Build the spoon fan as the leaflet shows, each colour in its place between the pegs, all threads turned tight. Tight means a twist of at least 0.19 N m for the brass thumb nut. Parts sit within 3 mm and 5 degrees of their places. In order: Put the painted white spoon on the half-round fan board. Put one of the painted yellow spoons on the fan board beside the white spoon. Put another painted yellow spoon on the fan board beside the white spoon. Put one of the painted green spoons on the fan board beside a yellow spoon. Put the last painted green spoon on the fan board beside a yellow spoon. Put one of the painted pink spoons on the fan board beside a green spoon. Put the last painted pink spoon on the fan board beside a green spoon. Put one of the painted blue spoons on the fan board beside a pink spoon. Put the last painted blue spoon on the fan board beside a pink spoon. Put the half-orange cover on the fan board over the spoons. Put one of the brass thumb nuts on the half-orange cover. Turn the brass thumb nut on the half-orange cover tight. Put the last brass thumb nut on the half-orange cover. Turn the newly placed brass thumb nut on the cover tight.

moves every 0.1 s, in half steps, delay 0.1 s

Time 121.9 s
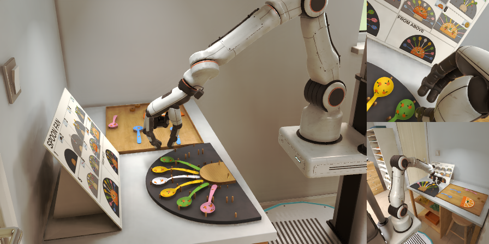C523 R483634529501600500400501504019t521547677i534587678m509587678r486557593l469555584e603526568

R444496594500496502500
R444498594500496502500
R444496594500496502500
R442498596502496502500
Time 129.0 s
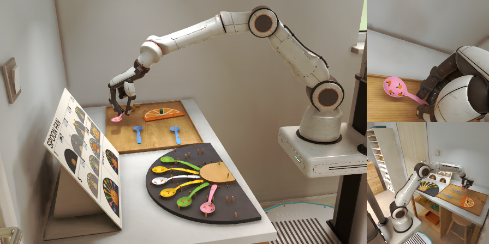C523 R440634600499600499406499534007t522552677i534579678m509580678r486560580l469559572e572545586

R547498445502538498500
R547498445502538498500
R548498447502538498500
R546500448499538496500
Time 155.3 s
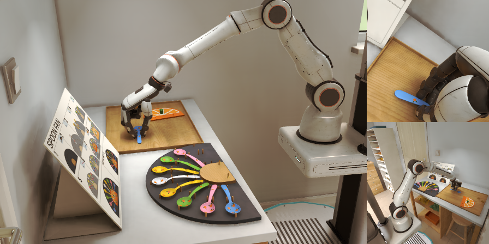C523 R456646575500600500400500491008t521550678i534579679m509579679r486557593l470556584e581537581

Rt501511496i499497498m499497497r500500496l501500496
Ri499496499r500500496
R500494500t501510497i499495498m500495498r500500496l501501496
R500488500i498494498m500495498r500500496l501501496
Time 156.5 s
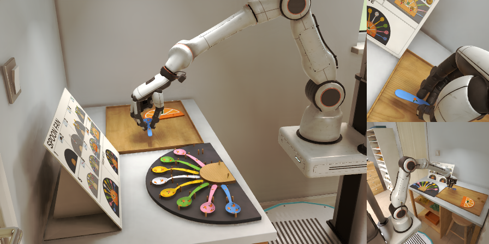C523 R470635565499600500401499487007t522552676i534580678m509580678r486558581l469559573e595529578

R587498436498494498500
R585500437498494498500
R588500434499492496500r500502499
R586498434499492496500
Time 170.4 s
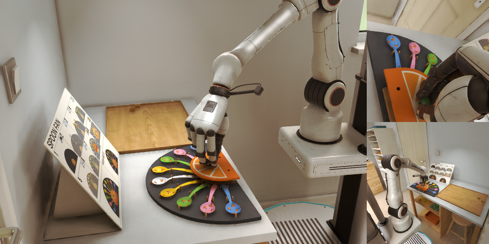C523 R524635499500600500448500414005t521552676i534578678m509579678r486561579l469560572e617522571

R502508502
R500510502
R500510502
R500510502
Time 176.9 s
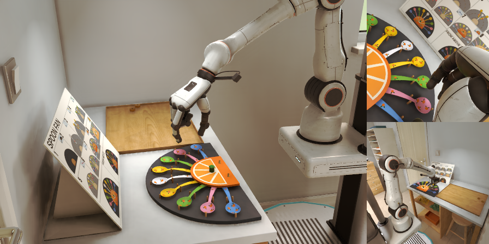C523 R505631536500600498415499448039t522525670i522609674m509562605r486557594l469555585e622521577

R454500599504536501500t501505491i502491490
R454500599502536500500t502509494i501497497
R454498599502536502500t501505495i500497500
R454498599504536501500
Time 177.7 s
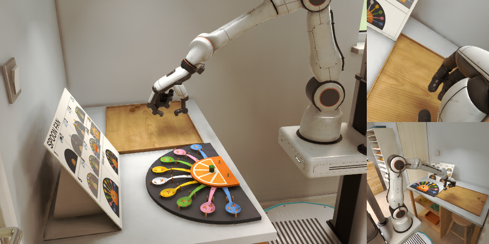C523 R485631579500600498400500501022t524536654i524596657m509562605r486557594l469555585e612523580

R456500598502536502500t500501500i500501500m499500500r500500501l501500500
R454498601502536502500i500502501r500500502l500500501
R454498601504538501500
R454498601504538501500m500500501
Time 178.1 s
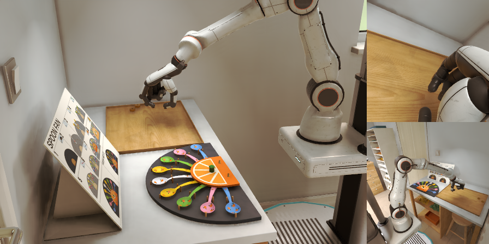C523 R475631600500600498404501528018t524539654i524595656m508561605r486557594l470555584e602526584

R454498599504536501500
R454498599504536501500
R454498599504538501500
R454500599504538501500
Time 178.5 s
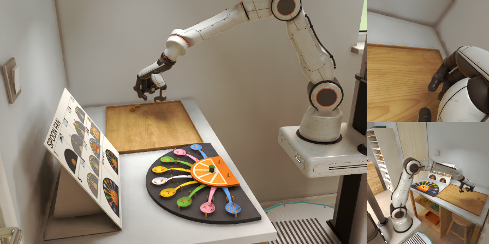C523 R464631621500600498415501553019t524538654i524596656m508561605r486557594l470555584e590532589

R454504599504538501500
R458518594504536501500
R459532590504536501500
R465550575504534501500
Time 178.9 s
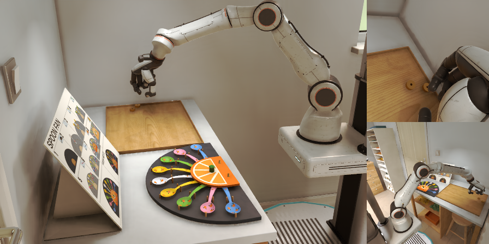C523 R454633642500600499434501575019t524538654i524596656m508561605r486557594l470555584e577542595

R473556556504530501500
R481552539504522501500
R489538524502514502500
R495520509502508502500
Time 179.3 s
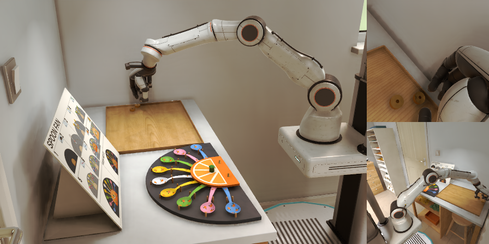C523 R448644656501600499451501587019t524538654i524596656m508561605r486557594l470555584e565556600

hold
R500496498
hold
R502500498
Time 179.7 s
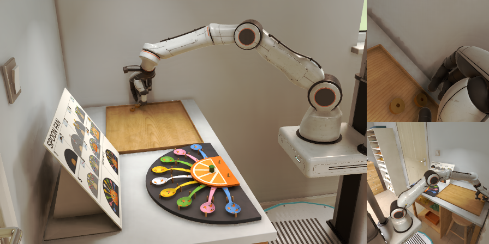C523 R447647657500600500455500589019t524538654i524596656m508561605r486557594l470555584e563559601

R501502496
R501506494
R501508496
R502510498
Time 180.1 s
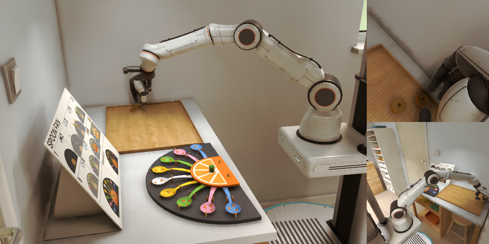C523 R447648657500600500455500589019t524538654i524596656m508561605r486557594l470555584e563559601

R502508500
R502506500
R502502500
hold
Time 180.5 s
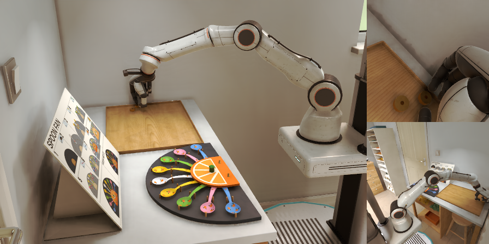C523 R447650657500600500455500589019t524538654i524596656m508561605r486557594l470555584e563559601

hold
R502498498
hold
R501498496
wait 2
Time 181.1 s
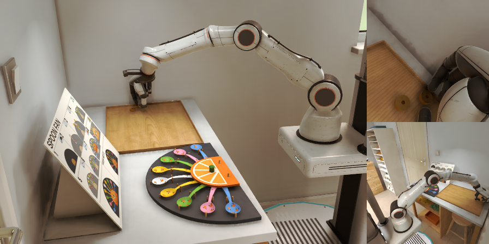C523 R447650656500600500455500589019t524538654i524596656m508561605r486557594l470555584e562559601

hold
R504496498
R505496495
R505498491
R505498489
R506498485
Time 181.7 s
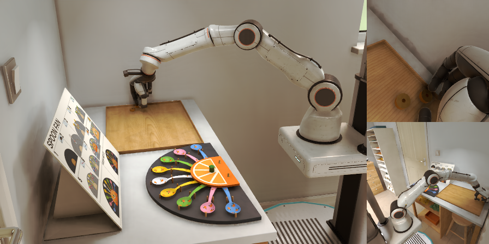C523 R447650655500600500455500589019t524538654i524596657m508561605r486557594l470555584e563558600

R508498481
R508498481
R506498481
R506498481
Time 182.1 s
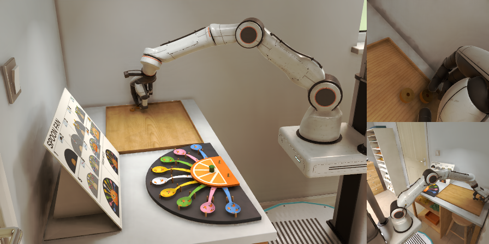C523 R448650652500600500455500589019t524538654i524596657m508561605r486557594l470555584e564556598

R508498481
R508498483
R506498483
R503492490
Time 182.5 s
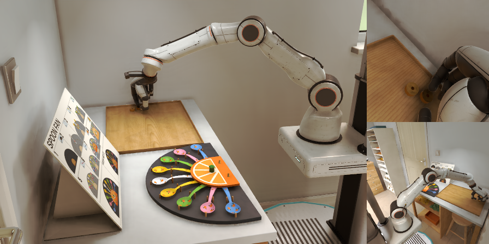C523 R450650648500600500455500589019t524538654i524596656m508561605r486557594l470555584e565554597

R502488498i499499500
R502486502
R502486502
R500488502500496500500
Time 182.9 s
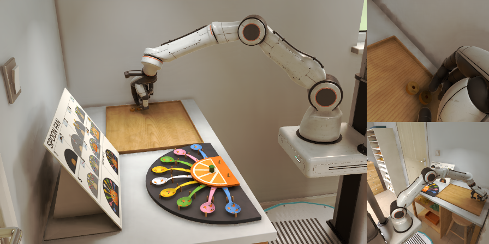C523 R450649647500600500455500589019t524538654i524595657m508561605r486557594l470555584e566554596

R498492502500492500500
R497496504500490500500
R493498505500488500500
R495500505500488500500
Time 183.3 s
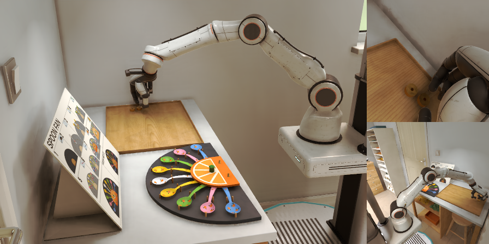C523 R449647648500600500450500587019t524538654i524595657m508561605r486557594l470555584e566553597

R497502504500490502500
R500500502500494502500
hold
hold
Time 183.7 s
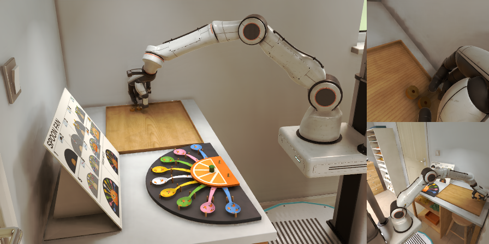C523 R448648649500600501444500583019t524538654i524595657m508561605r486557594l470555584e566553598

hold
hold
R502502502
R505504505
R504508503
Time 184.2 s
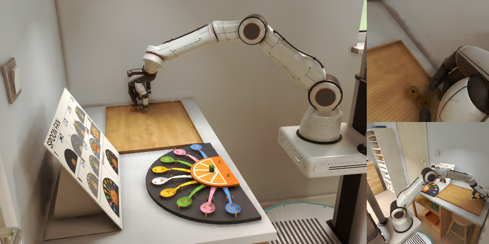C523 R448648649500600500444499583019t524538654i524595657m508561605r486557594l470555584e566553598

R502508500
R502510498
R502508500
R502508500
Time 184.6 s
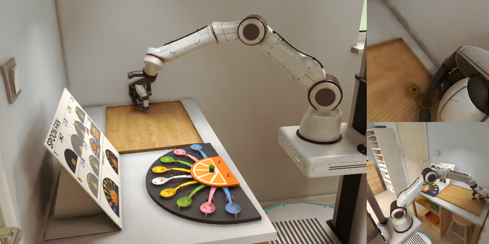C523 R448651649500600500444500583019t524538654i524595657m508561605r486557594l470555584e566554598

R502510500
R502510498
R502508500
R502498500
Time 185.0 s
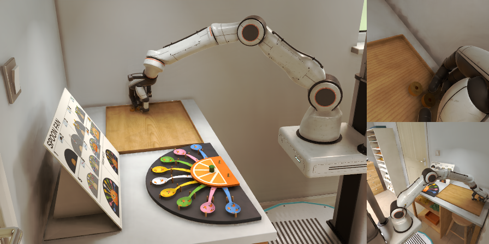C523 R448653649500600500444499583019t524538654i524595656m508561605r486557594l470555584e566555598

hold
hold
Ri500501500
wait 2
R502496500
Rt500502500i500498500
Rt500505500i500495500
R502496498t501504500
Ri501495500
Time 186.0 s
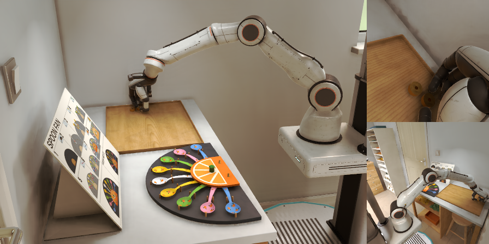C523 R448652649500600500444499583016t524540654i524594656m508561605r486557594l470555584e566554598

Rt500501500i500495500
Rt500502500i501495500
Rt500502500i501495500
Rt500503500i501495500
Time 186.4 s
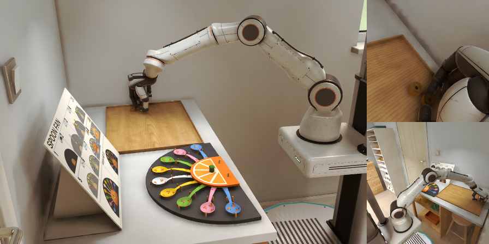C523 R448652649500600500444499583010t524543654i525589657m509561605r486557594l470555584e566554598

Rt500500499i500499499
Rt500502499i500497498m500501498r500500497l500500498
R502496500t500504498i500495497m500500495r500500496l501501496
R502490500r500500496
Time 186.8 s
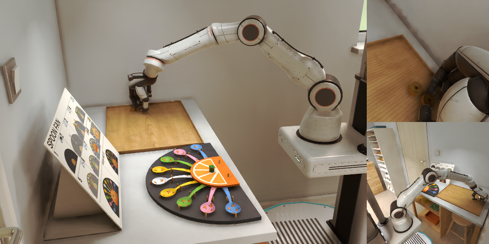C523 R448652649500600500444499583009t524544654i525587657m509562605r486557593l470555584e566554598

R502484500t501506498i501495498m500500495r500500496l501501496
R502476500m500500496r500500496l501501497
R503468496500498500500m500500496r500500496l501501497
R515452476500490498500m500500496r499501496l500501497
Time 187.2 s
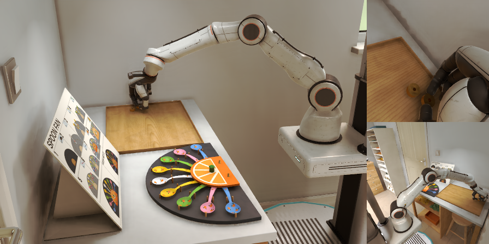C523 R448650649500600501444499583008t524544654i525586656m509562598r486557587l470557579e566554598

R528442452498484498500m500500496r499501496l500501497
R541446430500480500500m500500496r500501496l500501497
R552466415500478500500m500501496r500501497l500501497
R555482408498478498500
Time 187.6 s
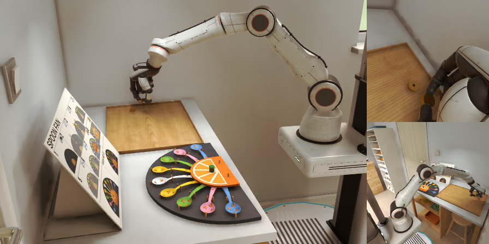C523 R454639640500600500435499576008t524545654i525586656m509562593r486558582l470558575e575544594

R555490408498478498500m500502498r499502498
R554496404498476498500
R556498406498476498500
R555500408498478498500
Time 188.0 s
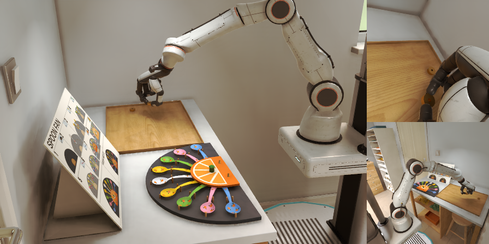C523 R467637618499600501422499562009t524545654i525586656m509564589r486560580l469559573e592531585

R554500406498478498500
R556500404498478498500
R556498406498478498500
R555498408498478496500
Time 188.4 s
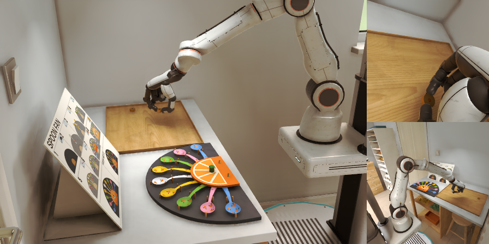C523 R477637600499600501414499550009t524545654i525586656m509564589r486560580l469559573e601526581

R554500406498476496500
R554500406498476498500
R554500406496478499500
R554500406496478497500
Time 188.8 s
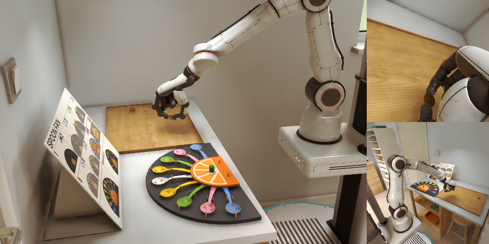C523 R489637580499600502406499535009t524545654i525586656m509564589r486560580l469559573e613523578

R555500408498478496500
R556500406498476498500
R554500406498476498500
R554500406498478498500
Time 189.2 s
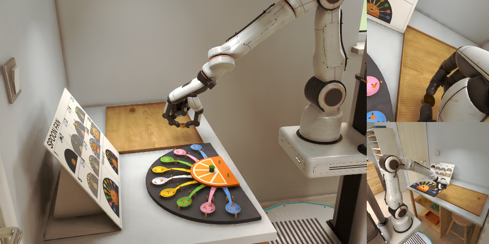C523 R501637560499600501402499518009t524545654i525586656m509564589r486560580l469559573e623521577

R554502406498478498500
R554500406496476497500
R554500406496476497500
R554500404498478498500
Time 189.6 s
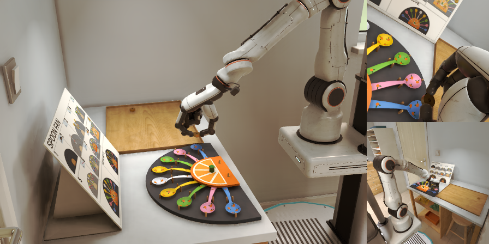C523 R515636537499600501400499499009t524545654i525586656m509564589r486560580l469559573e631521578

R554502406498478498500
R551502413498478496500
R545502424498480496500
R533508441496484499500
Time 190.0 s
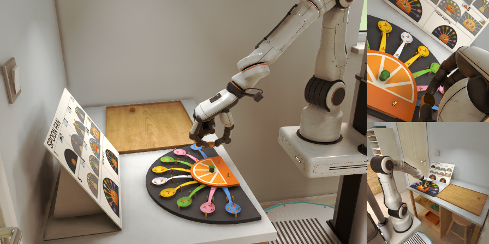C523 R525637520499600502401500485009t524545654i525586656m509564589r486560580l469559573e632521579

R521514461496490499500
R512512482
hold
hold
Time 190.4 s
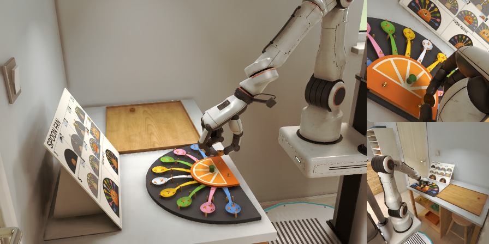C523 R530639511500600501403500478009t524545654i525586656m509564589r486560580l469559573e631521578

hold
hold
hold
R499500504
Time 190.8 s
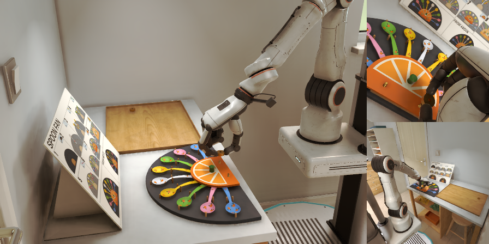C523 R530639511500600500403500478009t524545654i525586656m509564589r486560580l469559573e631521578

hold
hold
hold
R500500502
R500504502
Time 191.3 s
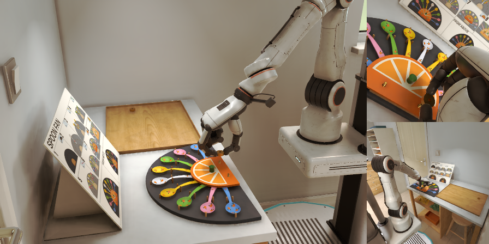C523 R530639512500600500403500478009t524545654i525586656m509564589r486560580l469559573e631521578

R501508504t502505499i500496499r500501499
R501510504
R500510502
R502510500
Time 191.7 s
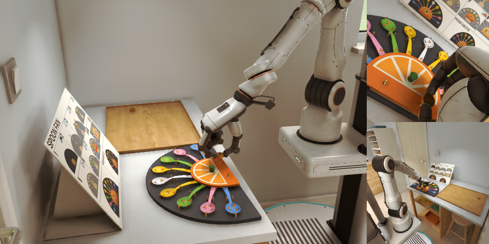C523 R530641512500600500403500478009t525545654i525586657m509564589r486560579l469559572e630521577

R502510500
R500510502
R500510502
R500508502
